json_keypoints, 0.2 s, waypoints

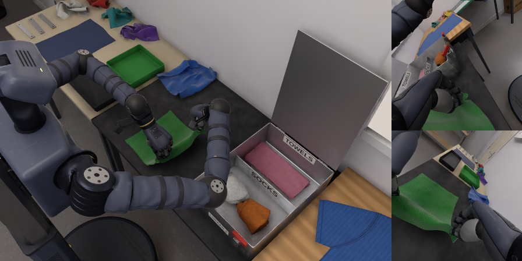R 564 -82 928, 0 0 -100, 11 99 0, 0, tips 16 38 126, 20 54 126, 4 52 126, -12 47 122, -28 49 109. L 369 -79 926, 0 0 -100, -7 100 0, 0, tips 13 -38 124, 21 -50 126, 5 -50 126, -12 -47 122, -27 -49 109. Base. Camera -38 -738 2062, 41 45 -79, 73 -68 -1
{"right": {"points": [564.1, -81.6, 1047.6, 562.9, -92.0, 927.6, 565.1, -72.1, 927.5], "thumb": [16.0, 37.7, 125.6], "index": [19.7, 53.6, 126.3], "middle": [3.6, 51.6, 126.0], "ring": [-12.2, 47.2, 121.6], "little": [-27.8, 48.7, 108.8]}, "left": {"points": [369.1, -79.0, 1046.1, 368.5, -68.7, 926.1, 369.9, -88.6, 926.0], "thumb": [13.4, -37.8, 124.5], "index": [21.3, -50.2, 125.6], "middle": [5.4, -50.1, 125.9], "ring": [-12.5, -46.8, 121.8], "little": [-27.2, -48.9, 108.9]}, "base": [0.0, 0.0, 0.000]}

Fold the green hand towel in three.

{"right": {"points": [563.9, -107.8, 1023.4, 562.7, -118.2, 903.5, 564.9, -98.3, 903.4], "thumb": [19.6, 73.7, 107.9], "index": [19.1, 33.9, 117.1], "middle": [4.7, 41.9, 121.0], "little": [-27.7, 48.6, 108.7]}, "left": {"points": [368.5, -104.5, 1022.0, 368.3, -94.5, 902.0, 369.8, -114.4, 902.0], "thumb": [18.5, -69.8, 109.5], "index": [18.8, -31.5, 116.4], "middle": [4.6, -40.9, 120.2], "ring": [-12.5, -47.3, 121.7], "little": [-27.1, -48.8, 108.9]}, "base": [-0.1, 0.0, 0.000]}
